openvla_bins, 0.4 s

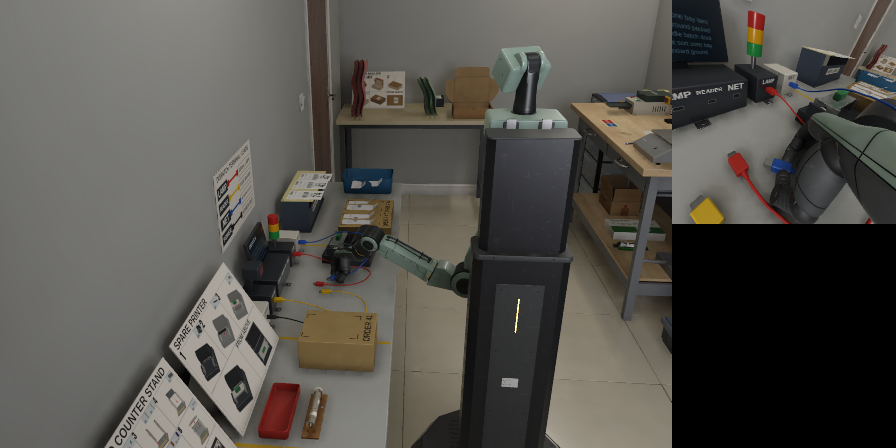R -3 206 2167, -32 90 28, -29 -38 88, 2, tips 23 39 128, 24 69 130, 8 53 84, -13 49 75. Base. Camera 1059, -3 -91 -40

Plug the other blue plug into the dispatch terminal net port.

128 126 127 128 128 128 0 128 129 128 128 127 128 128 128 125 128 129 126 128 128 128
